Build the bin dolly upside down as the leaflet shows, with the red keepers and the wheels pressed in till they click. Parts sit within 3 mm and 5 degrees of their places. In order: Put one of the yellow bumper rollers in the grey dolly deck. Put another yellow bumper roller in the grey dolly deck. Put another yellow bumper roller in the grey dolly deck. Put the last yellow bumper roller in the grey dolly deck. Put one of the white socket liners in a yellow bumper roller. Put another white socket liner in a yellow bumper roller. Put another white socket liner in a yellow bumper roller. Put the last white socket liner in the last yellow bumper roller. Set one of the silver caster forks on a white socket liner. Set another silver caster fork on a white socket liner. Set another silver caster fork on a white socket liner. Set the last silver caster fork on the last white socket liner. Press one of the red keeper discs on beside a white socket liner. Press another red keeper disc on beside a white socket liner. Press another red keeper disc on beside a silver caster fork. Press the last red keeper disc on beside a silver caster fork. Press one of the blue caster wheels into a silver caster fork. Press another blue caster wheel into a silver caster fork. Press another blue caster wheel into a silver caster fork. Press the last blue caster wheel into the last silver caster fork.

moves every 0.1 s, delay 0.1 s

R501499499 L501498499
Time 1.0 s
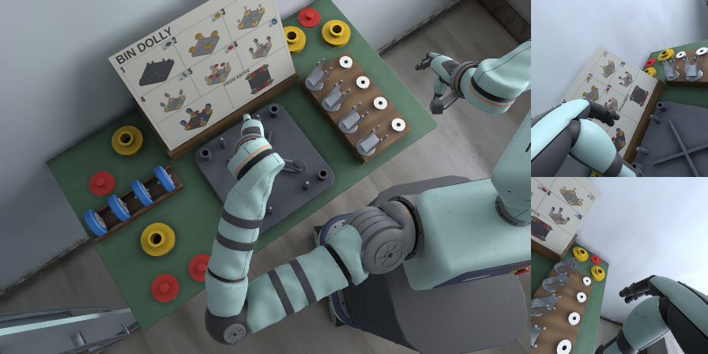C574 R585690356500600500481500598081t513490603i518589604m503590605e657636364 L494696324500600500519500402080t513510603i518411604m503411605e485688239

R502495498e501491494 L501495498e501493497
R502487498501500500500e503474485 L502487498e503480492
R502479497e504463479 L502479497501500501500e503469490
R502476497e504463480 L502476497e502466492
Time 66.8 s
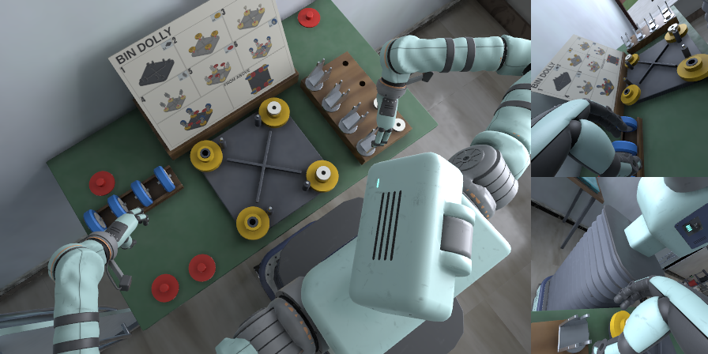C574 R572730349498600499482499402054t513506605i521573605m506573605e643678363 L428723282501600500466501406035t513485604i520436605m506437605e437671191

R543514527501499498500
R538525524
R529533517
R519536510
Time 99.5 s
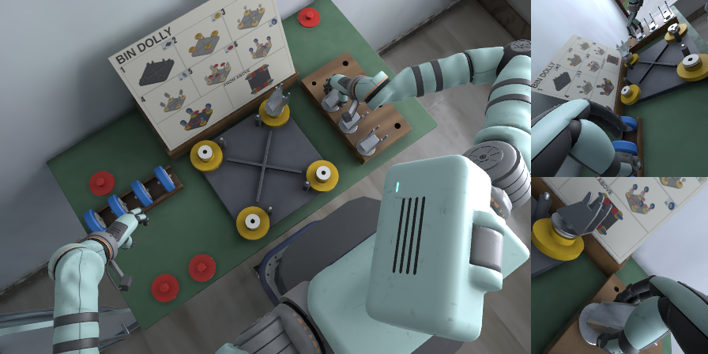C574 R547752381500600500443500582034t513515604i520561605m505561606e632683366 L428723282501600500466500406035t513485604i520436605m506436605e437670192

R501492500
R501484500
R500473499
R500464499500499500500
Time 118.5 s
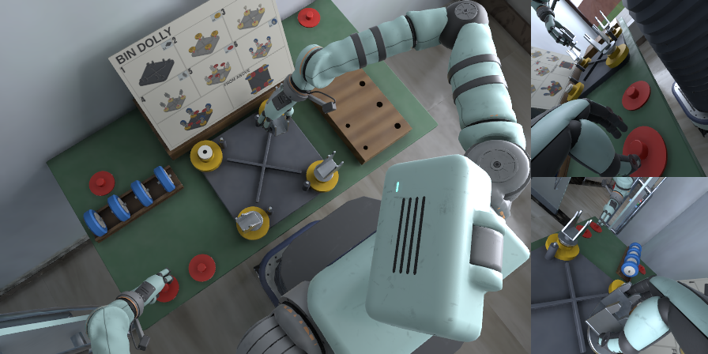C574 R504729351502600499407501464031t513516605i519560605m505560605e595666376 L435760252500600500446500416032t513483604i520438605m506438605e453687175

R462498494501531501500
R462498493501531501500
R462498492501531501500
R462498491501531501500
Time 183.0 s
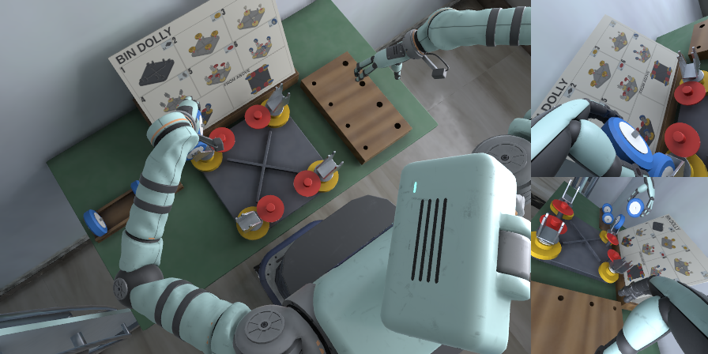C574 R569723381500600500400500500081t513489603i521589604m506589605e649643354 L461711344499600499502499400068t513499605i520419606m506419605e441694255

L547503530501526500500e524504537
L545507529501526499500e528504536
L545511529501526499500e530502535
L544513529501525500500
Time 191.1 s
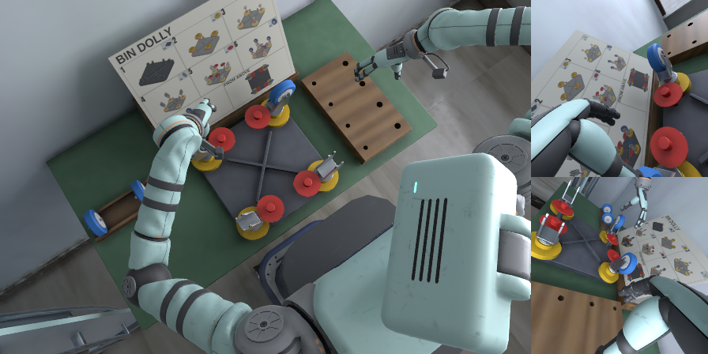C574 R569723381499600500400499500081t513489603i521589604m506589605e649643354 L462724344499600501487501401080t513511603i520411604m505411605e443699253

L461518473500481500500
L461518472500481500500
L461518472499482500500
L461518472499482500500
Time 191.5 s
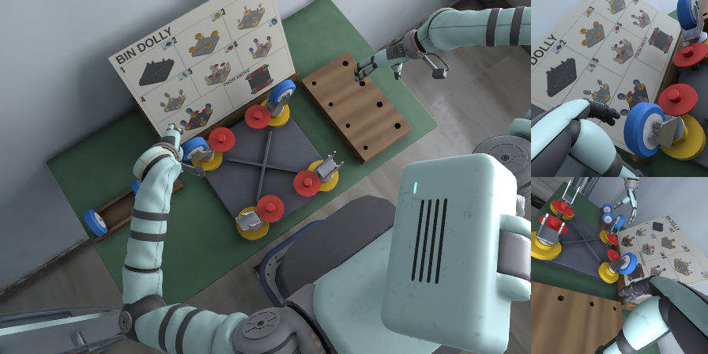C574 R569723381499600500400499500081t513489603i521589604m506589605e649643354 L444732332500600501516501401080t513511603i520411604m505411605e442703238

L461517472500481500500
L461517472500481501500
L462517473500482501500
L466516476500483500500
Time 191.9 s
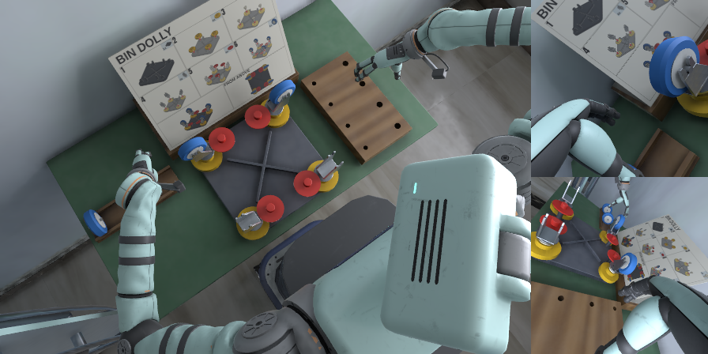C574 R569723381500600500400500500081t513489603i521589604m506589605e649643354 L427741319500600500543500410080t513511603i520411604m505411605e442704226

L474512481500487500500
L484507488500492500500
L493502494
hold
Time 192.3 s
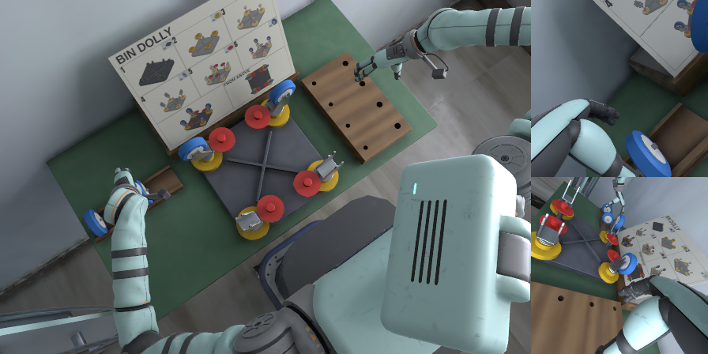C574 R569723381500600500400500500081t513489603i521589604m506589605e649643354 L417746312501600501558500418080t513511603i520411604m505411605e443705220

hold
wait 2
L501499500
hold
hold
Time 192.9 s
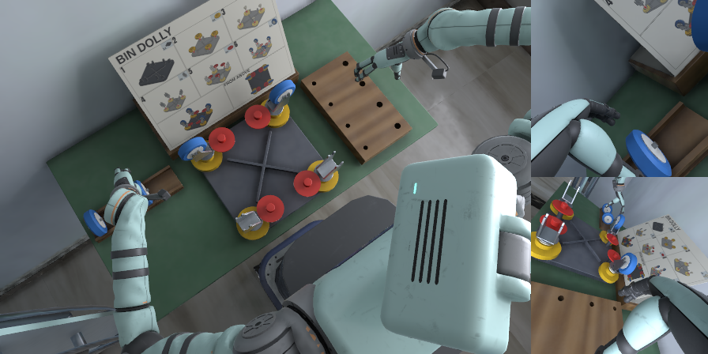C574 R569723381500600500400500500081t513489603i521589604m506589605e649643354 L417746313500600501558500418080t513511603i520411604m505411605e443705220

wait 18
L501507499499500501500
L500516499
L500521499
L501523499t500493502i500507502m500503500
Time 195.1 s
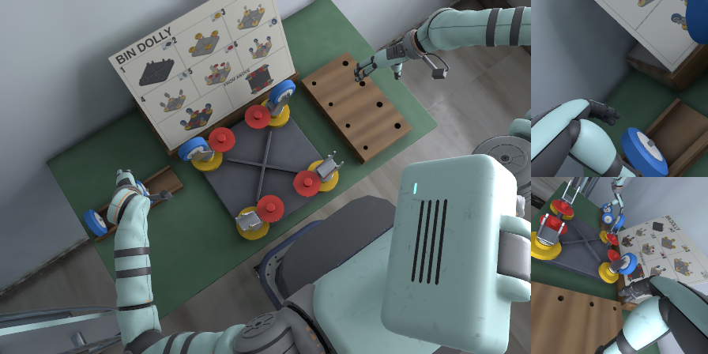C574 R569723381500600500400500500081t513489603i521589604m506589605e649643354 L417749313500600500558500418080t513511603i520411604m505411605e444706221

L500519499t500487502i500513502m500508500
L500513499t500486501i500514501m500511500
Lt500496500i500504500m500511500
Lt501496501m500501500
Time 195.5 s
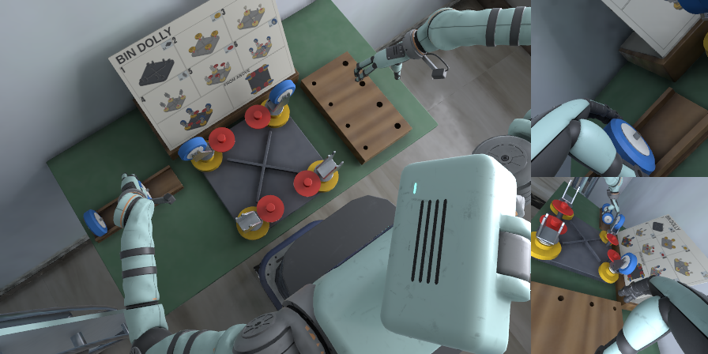C574 R569723381500600500400500500081t513489603i521589604m506589605e649643354 L417758313500600500558500418071t512503605i520419605m505418605e447709221

L500501499t501481502i499509502m500505500
Lt502467500i499516502m500512500
Lt502464498i499518501m500514499
L500499499t502464496i499519500m500516499
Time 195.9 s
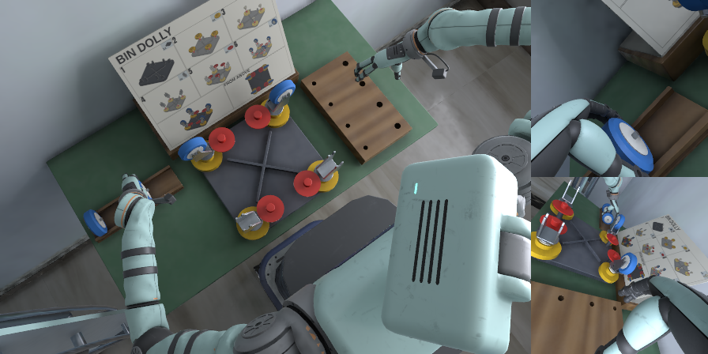C574 R569723381500600500400500500081t513489603i521589604m506589605e649643354 L417758313500600500558500418069t512501605i520419606m505419605e447709221

L500494499
L500485499
L502471499
L506459500500502500500
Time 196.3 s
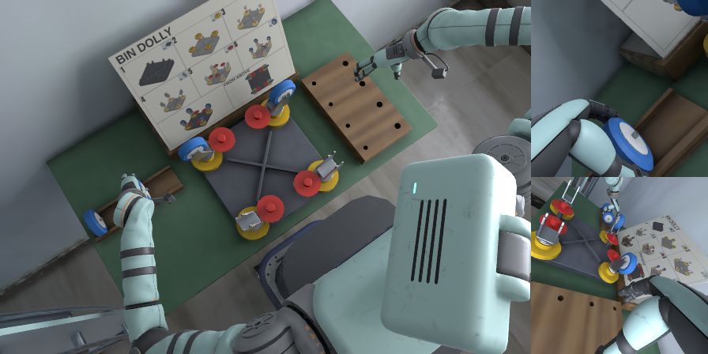C574 R569723381500600500400500500081t513489603i521589604m506589605e649643355 L417756313500600499558500418068t512500605i520420605m505419605e446708221

L516454501500506500500
L527455503500510500500
L536458504500512500500
L540461505500514499500
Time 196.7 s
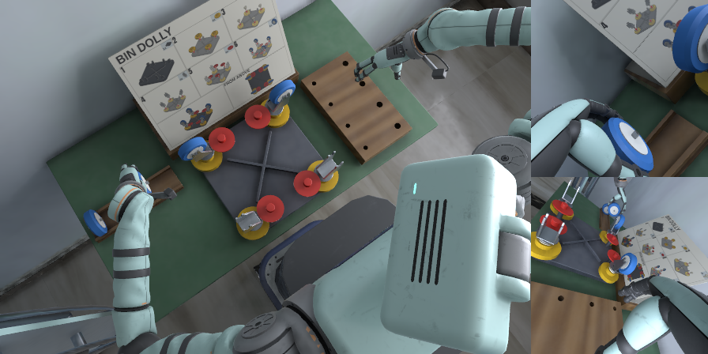C574 R569723381500600500400500500081t513489603i521589604m506589605e649643354 L424738313499600500551500414068t512500605i520420605m505419605e442702220

L544465505500516499500e494492509
L546469506500517500500
L550478506500518499500
L553487506500519499500
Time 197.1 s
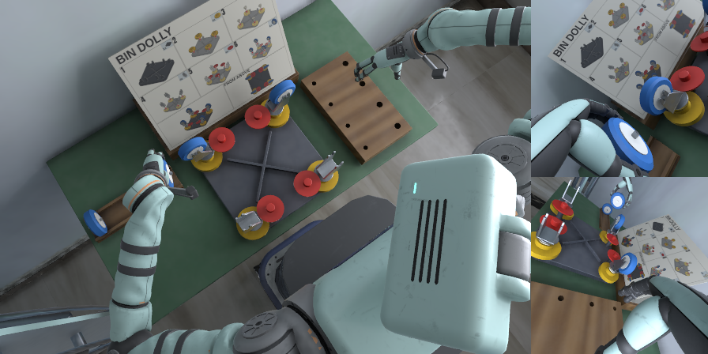C574 R569723381500600500400500500081t513489603i521589604m506589605e649643354 L442723316499600500530500404068t512500605i520420605m505419605e439698223

L555493506500520499500t503465497
L555497507500520499500
L555498507500520499500e508511527
L556498506500520499500
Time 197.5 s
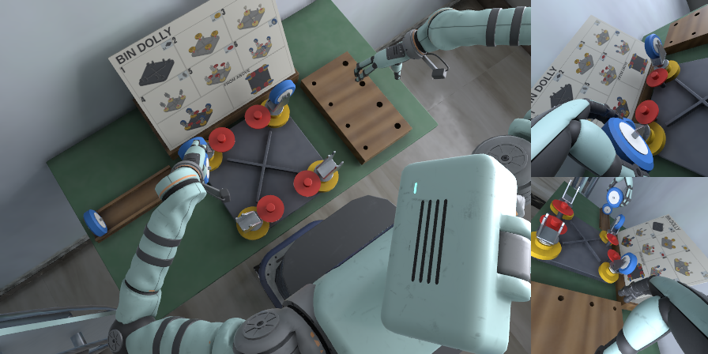C574 R569723381500600500400500500081t513489603i521589604m506589605e649643354 L466720320499600500501500400068t513500605i520420605m505419605e439699231

L555498506500520500500
L555498506500520500500
L555499506500520499500e516508534
L555498506500520499500e519508535
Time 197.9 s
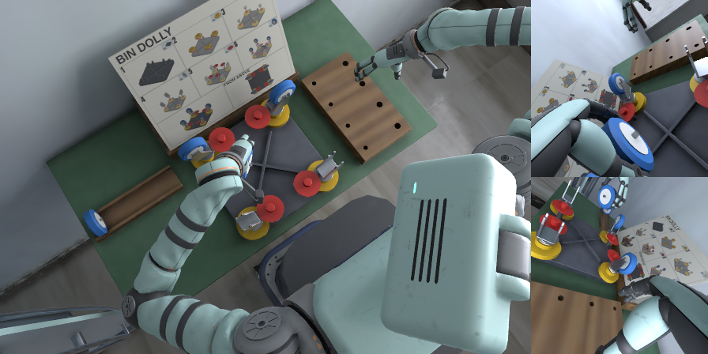C574 R569723381500600500400500500081t513489603i521589604m506589605e649643354 L490720323499600500471500404068t513501605i520420605m505419605e443703245

L554498506500520499500e521506536
L554498506500519499500
L555499506501519499500
L554500506501520499500
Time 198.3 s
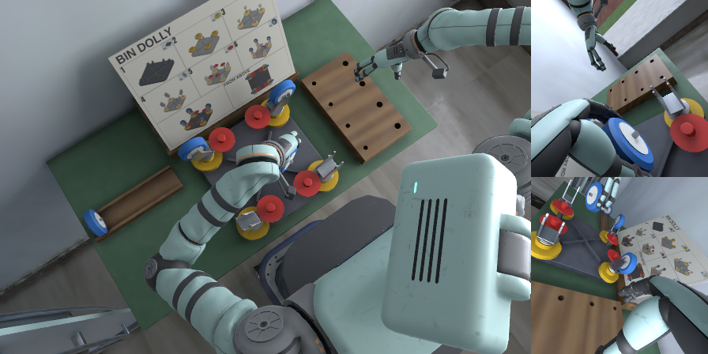C574 R569723381500600500400500500081t513489603i521589604m506589605e649643354 L514720326499600500444499417068t513501605i520420605m505419605e452705261

L552503506500519500500e531504530
L548506505500517500500
L536506503500513499500
L522504501501508499500e512499510
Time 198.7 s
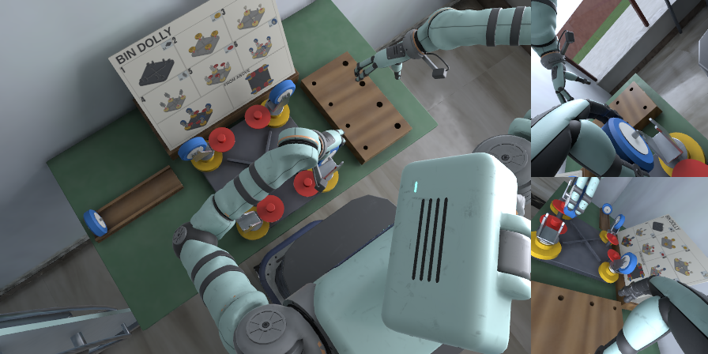C574 R569723381500600500400500500081t513489603i521589604m506589605e649643354 L537722330499600500423499436068t513501605i520420605m505419605e465706275

L510502500501504499500e503497505
hold
hold
hold
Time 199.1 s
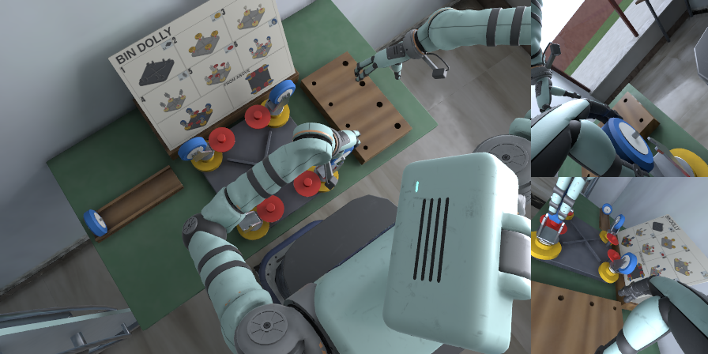C574 R569723381500600500400500500081t513489603i521589604m506589605e649643354 L543724331500600500418500443068t513501605i520420605m505419605e468705278

hold
hold
L499498498
hold
hold
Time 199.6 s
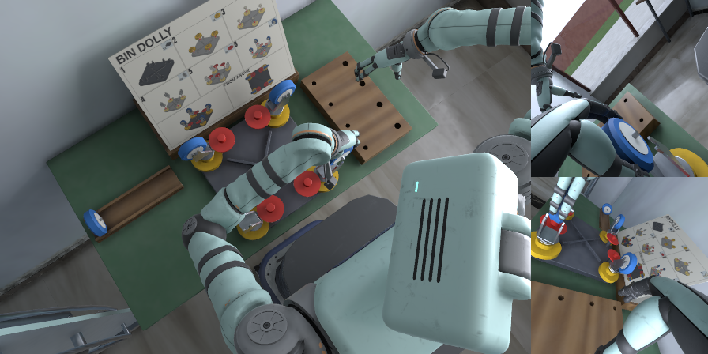C574 R570723381499600500400499500081t513489603i521589604m506589605e649643354 L543724330500600501418500443068t513501605i520420605m505419605e468706278

hold
L500500498
L500503497501499501500
L500509497
L500514498
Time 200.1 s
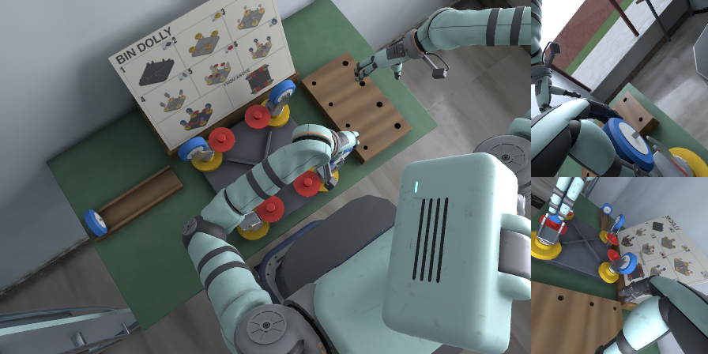C574 R569723381500600500400500500081t513489603i521589604m506589605e649643354 L543725330499600501418500442068t513501605i520420605m505419605e468706277

L500517499
L500517499
L500514498
L500511498
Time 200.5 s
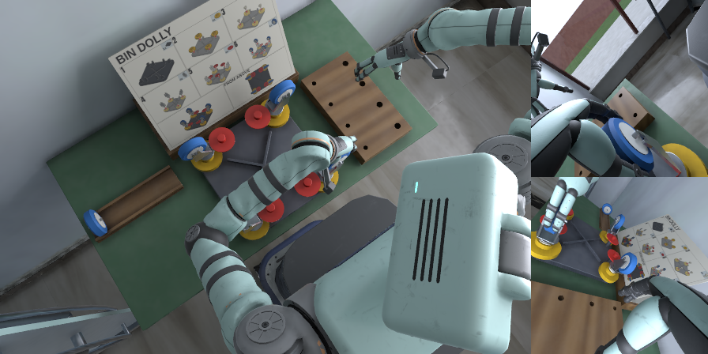C574 R569723381500600500400500500081t513489603i521589604m506589605e649643354 L543732330499600501419500442068t513501605i520420605m505419605e469710274

L500505498
hold
hold
L500503499t503455493i498525500m499520498
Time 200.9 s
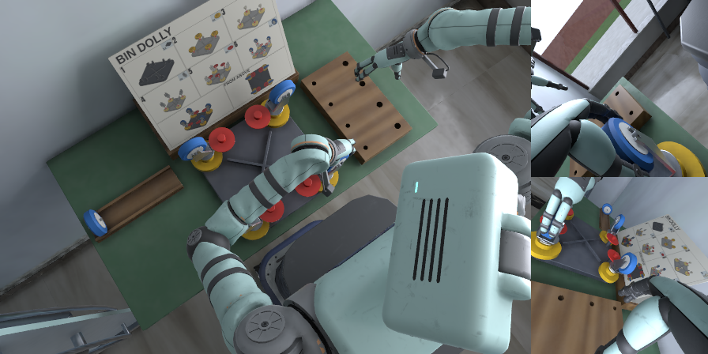C574 R569723381499600500400499500081t513489603i521589604m506589605e649643354 L543736330499600501419500442068t513501605i520420605m505419605e470712272

L500509500501500500500t504453491i498526499m499522497
L500510499t504452490i498527499e505508493
L499511498m500522497
L499513499t503452490i499525499
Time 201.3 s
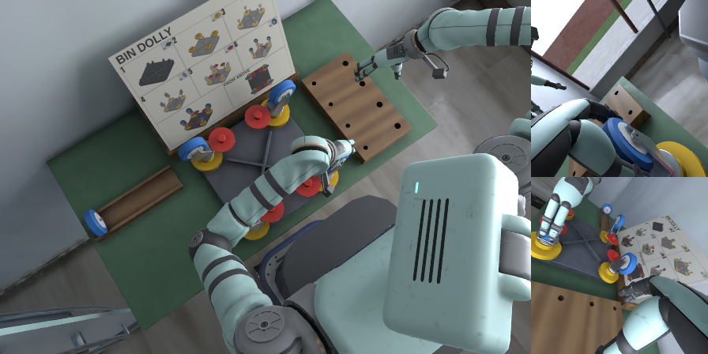C574 R569723381499600500400499500081t513489603i521589604m506589605e649643354 L544738330499600502418501442068t513500605i519420605m504420605e471713271

L498513499
L498513499
L498512499
L497506499
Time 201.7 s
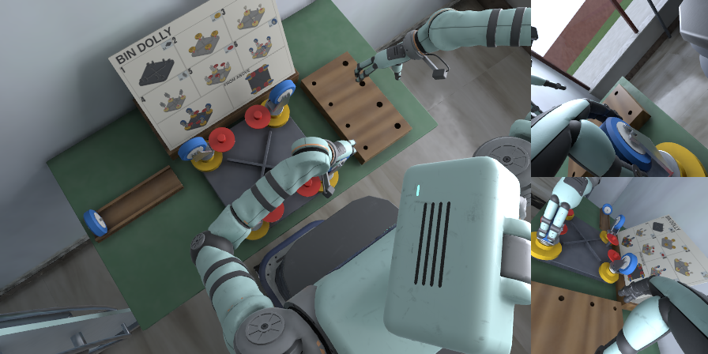C574 R570723381499600500400499500081t513489603i521589604m506589605e649643355 L544738330500600503419501442068t512500605i520420605m505420605e471714271

L497499499
L498496499
L498494498
L499494498
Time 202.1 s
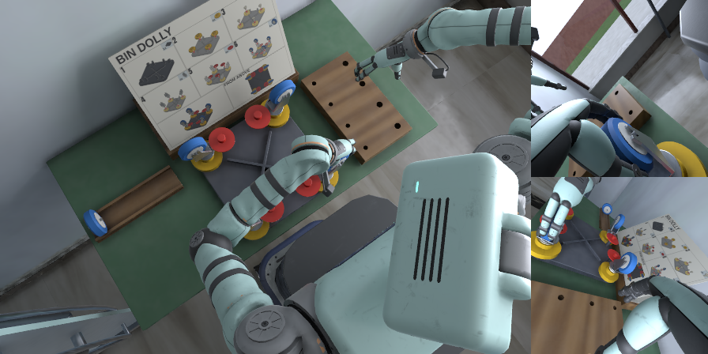C574 R569724381500600500400500500081t513489603i521589604m506589605e649643355 L544737331499600502419500442068t512500605i520420605m505420605e471713272

hold
L500495497500500500500
hold
L500496499
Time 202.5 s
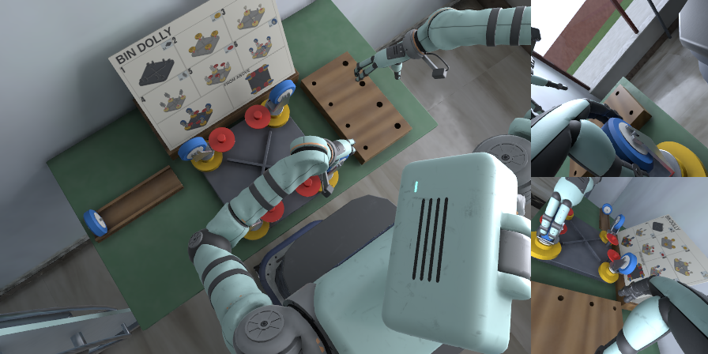C574 R569723381500600500400500500081t513489603i521589604m506589605e649643354 L543737330500600502419501442067t512500605i520420605m505420605e470713271

L500497499t502457493i499522500m500520498
L500498498t502461495i499520501m500518499
L500499498500500500500t502464496i499519501m500516499
Lt502466497i499518501m500516499
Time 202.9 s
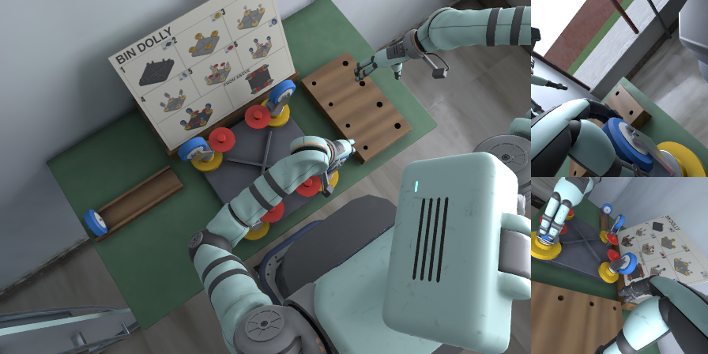C574 R569723381499600500400499500081t513489603i521589604m506589605e649643354 L543737330500600502419502442068t512500605i520420605m505419605e470713271

Lt501482501i499509501m500508500
Lt500499500i500500499m500501500
Lt500501500i500499500m500499500
Lt500501500i500498500m500498500
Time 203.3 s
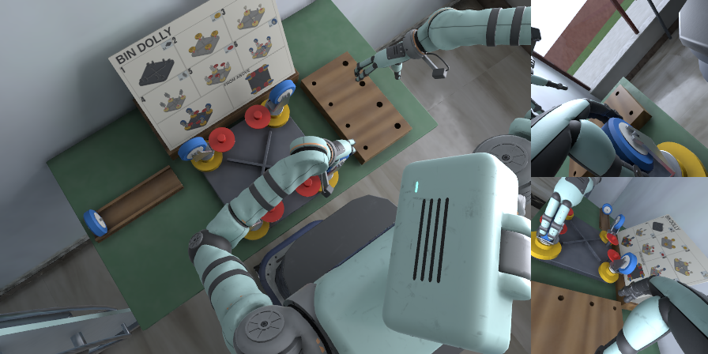C574 R569723381500600500400500500081t513489603i521589604m506589605e649643354 L543737330500600502419502442071t512502605i521419605m506418605e470713271

Lt500501500i500498500m500498500
L499499498t500501500i500498500m500497500
Lt500505499i500496500m500495500
Lm500496500
hold
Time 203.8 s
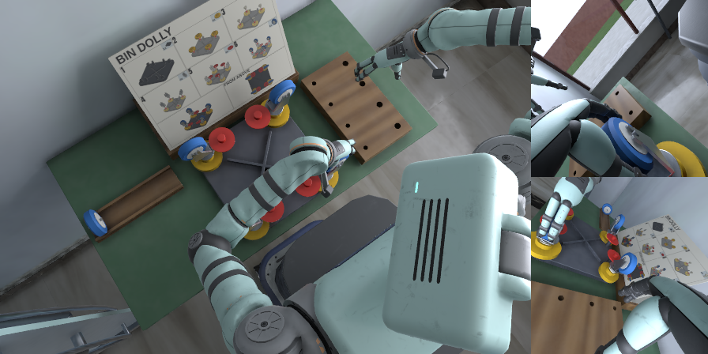C574 R569723381500600500400500500081t513489603i521589604m506589605e649643354 L543737330500600502419501442077t512505604i521415605m506414605e470713271

Li499500500
Lt501501500
hold
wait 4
L500495499t500502499i500498499m500498500
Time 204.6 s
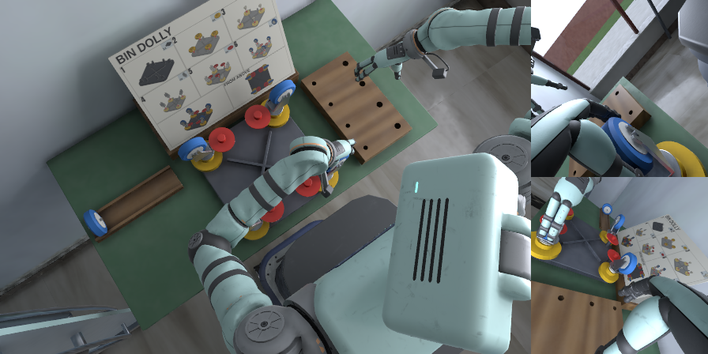C574 R569723381500600500400500500081t513489603i521589604m506589605e649643354 L543737330500600502419501442080t513509604i520413605m506412605e470713271

L500489499
L499480498t500502500
L498468498500499500500
L490464497500497500500e489484511
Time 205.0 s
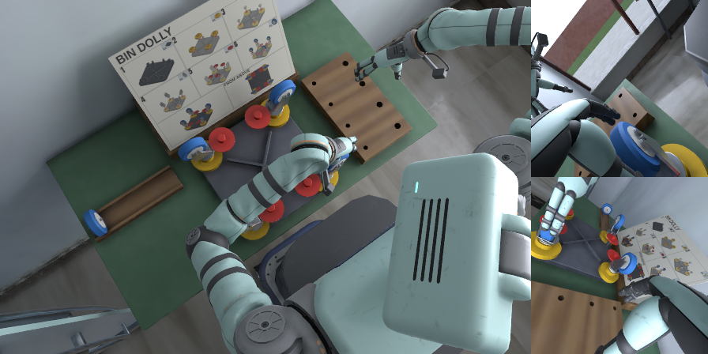C574 R569723381499600500400499500081t513489603i521589604m506589605e649643354 L543731330500600502419501442080t513511603i520411604m506411605e469711273

L477468494500494500500e482486501
L464477490499490500500e473489488
L452487487499486500500e468493475
L446495485500484500500
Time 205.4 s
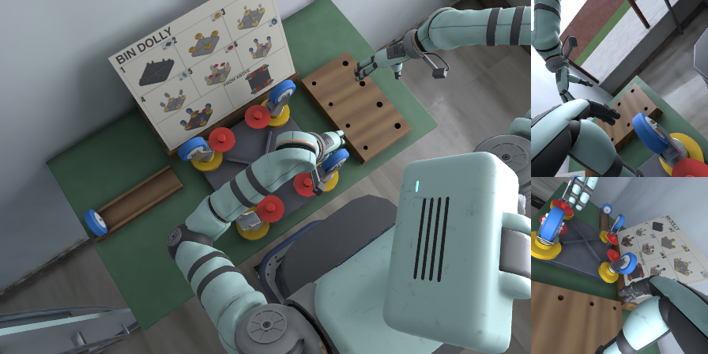C574 R569723381499600500400499500081t513489603i521589604m506589605e649643354 L531719327500600502426501432080t513511603i520411604m506410605e461705273

L444499485500484500500
L444500486499484500500
L444500486499484500500e476496456
L444500486500483500500e481496454
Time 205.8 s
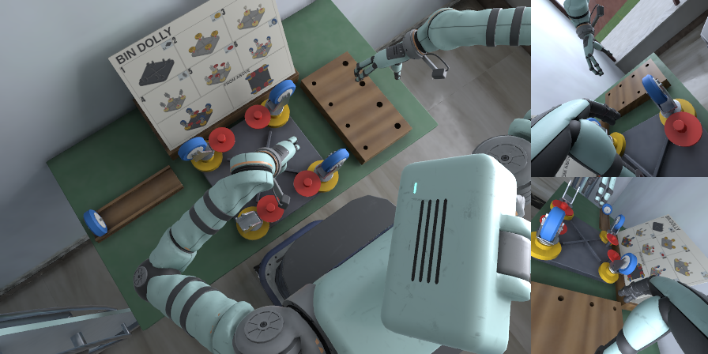C574 R569723381499600500400499500081t513489603i521589604m506589605e649643354 L507718321500600502445501417080t513511603i520411604m506410605e447703256

L444500485500483501500e483492455
L444502485499484501500e486491456
L444506486499484500500e491492456
L444509486500484500500e496494458
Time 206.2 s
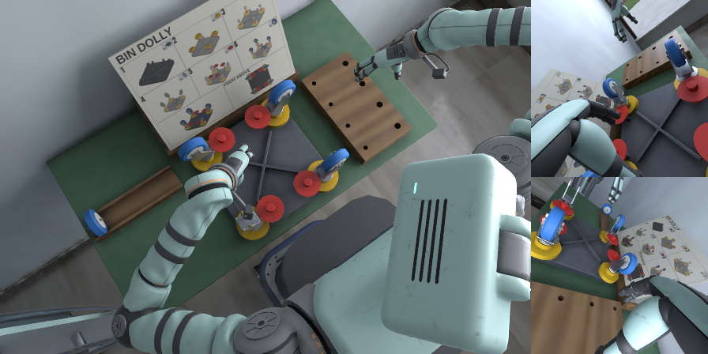C574 R569723381499600500400499500081t513489603i521589604m506589605e649643354 L482719315500600501467501406080t513511603i520411604m506410605e440700235

L445512486500484501500e499495461
L447515486499484501500e501496466
L447515486500484501500e503497470
L447515487500485501500e504498474
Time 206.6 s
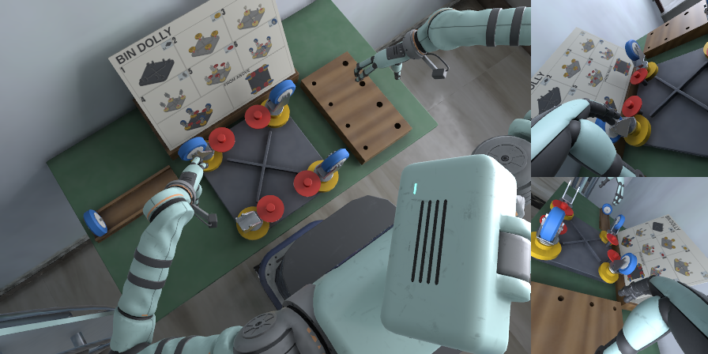C574 R569723381499600500400499500081t513489603i521589604m506589605e649643354 L458725309500600501491501400080t513511603i520411604m506410605e439697218

L447515487500485500500e504498480
L447515486500484500500e504499484
L447515486500484501500e504501488
L446515486500484501500e504502493
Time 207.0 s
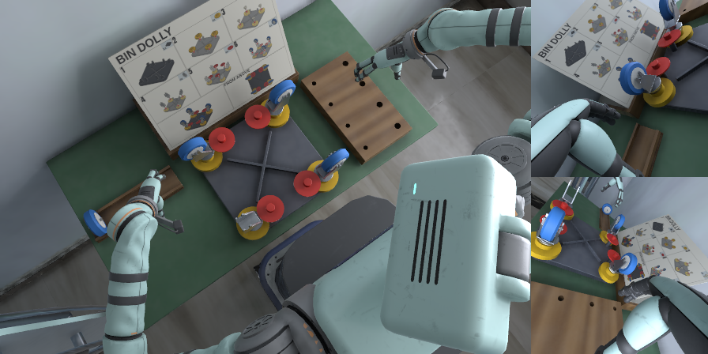C574 R569723381500600500400500500081t513489603i521589604m506589605e649643354 L435732303500600501515501401080t513511603i520411604m506410605e440696208

L447515487500484501500
L447515487500484501500
L447516487499484500500
L448515487499485500500
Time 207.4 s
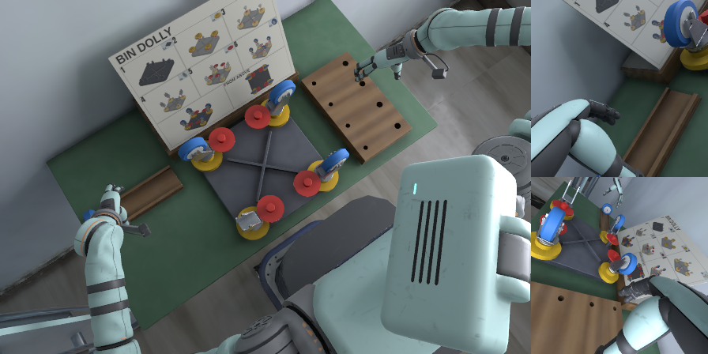C574 R569723381500600500400500500081t513489603i521589604m506589605e649643354 L411739298500600501538501407080t513511603i520411604m506410605e442697206

L450514488500485501500
L459512489500488501500
L473508493500492501500
L485504496500495501500
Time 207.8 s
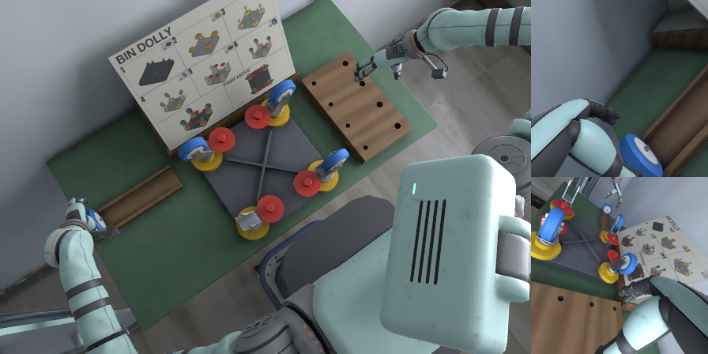C574 R569723381500600500400500500081t513489603i521589604m506589605e649643354 L391745292501600500555500416080t513511603i520411604m506410605e441697209

hold
hold
hold
hold
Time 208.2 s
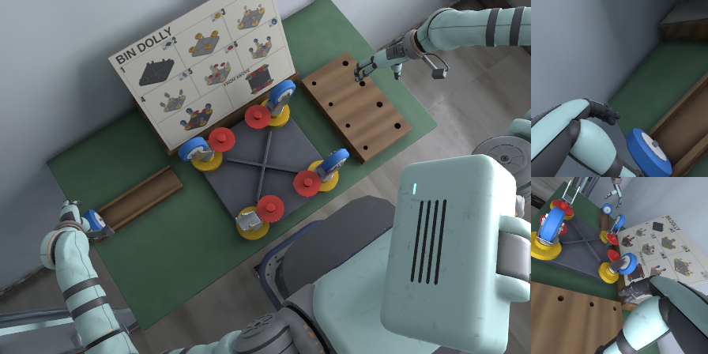C574 R569723381500600500400500500081t513489603i521589604m506589605e649643354 L388746292500600500558500418080t513511603i520411604m506410605e440698211

hold
L501499500
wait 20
L501506500
L501515501
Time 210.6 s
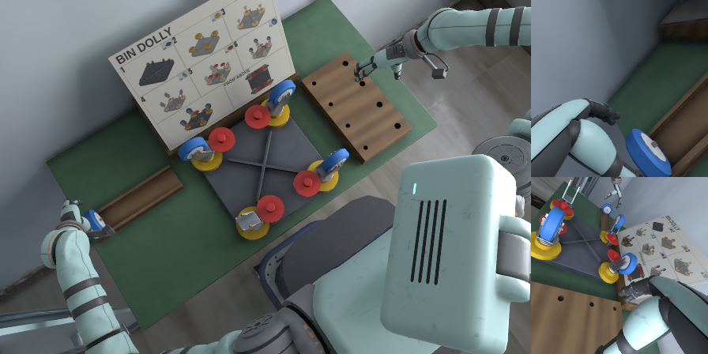C574 R569723381500600500400500500081t513489603i521589604m506589605e649643354 L388746292500600500557500418080t513511603i520411604m506410605e441698211

L501521500500499500500
L501523499t500493501i500506501m500503500
L500518499t500487501i500513501m500508500
L500512500t500491501i500508501m500512500
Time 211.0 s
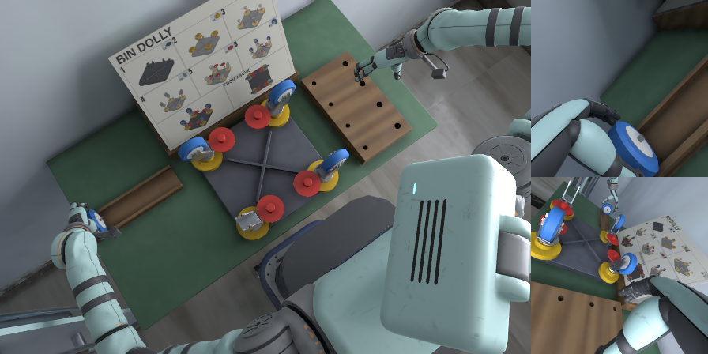C574 R569723381500600500400500500081t513489603i521589604m506589605e649643354 L388756292500600500558500419080t513507604i520415605m506412605e442702213

L501505499t500494500i500506500m500512500
Lt500492501i500504501m500501500
Lt501478501i499511502m499505501
Lt502465498i499518501m499512500
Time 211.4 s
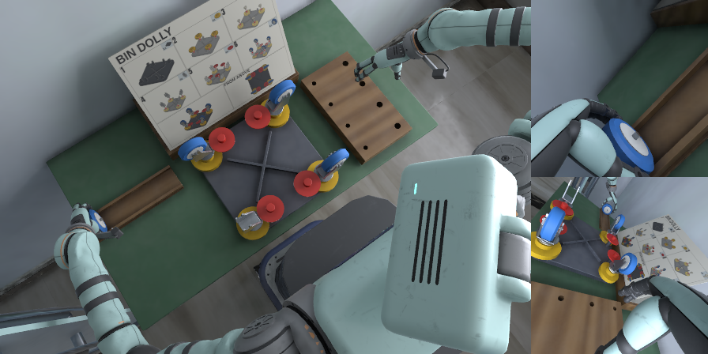C574 R569723381500600500400500500081t513489603i521589604m506589605e649643354 L388758293500600500558500419071t513502604i520419605m506418605e443703214

Lt502463496i499520500m499515499
Lt502463496i499521500m500517499
L500494500i499521500m500516499
L500486500t502463495
